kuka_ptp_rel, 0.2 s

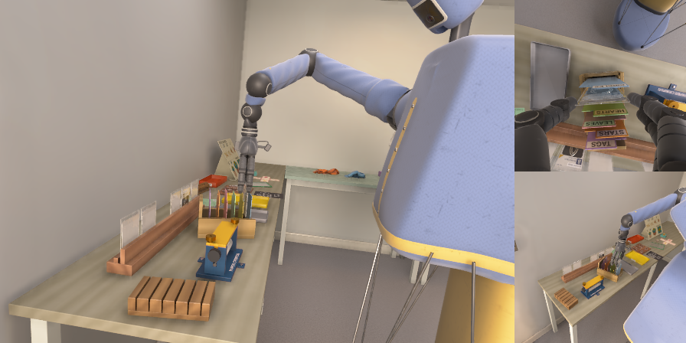R joints 122 39 -123 126 -66 12 64, 621 -191 194, 1 0 -100, -32 95 0, 95, tips 0 -51 177, 15 55 178, -15 77 178. Torso joints 706. Camera 299 844 428, 25 -95 -17, -96 -27 9

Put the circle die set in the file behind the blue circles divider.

PTP_REL {A1 -1.11, A2 -0.11, A3 -0.23, A4 0.04, A5 0.38, A6 -1.27, A7 0.10}
GRIP(90.8)
